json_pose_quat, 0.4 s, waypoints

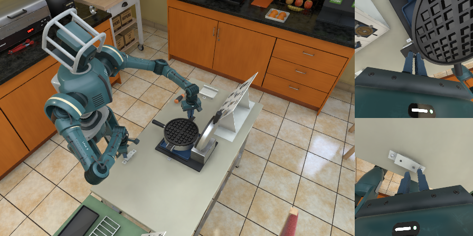R 237 -97 54, 0 1 -100, 45 -90 -1, 20. L 536 233 150, -2 1 -100, -82 -57 1, 8. Base. Camera 798 -869 1358, -20 65 -74, 95 31 1
{"right": {"position": [0.237, -0.097, 0.054], "rotation": [0.005, -0.973, -0.229, 0.000], "gripper": 0.020}, "left": {"position": [0.536, 0.233, 0.150], "rotation": [0.001, 0.887, -0.462, -0.009], "gripper": 0.008}, "base": [0.000, 0.000, 0.000]}

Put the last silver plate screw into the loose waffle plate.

{"right": {"rotation": [0.005, -0.974, -0.228, 0.000]}, "left": {"position": [0.543, 0.239, 0.146], "rotation": [-0.001, 0.898, -0.441, -0.007], "gripper": 0.000}}
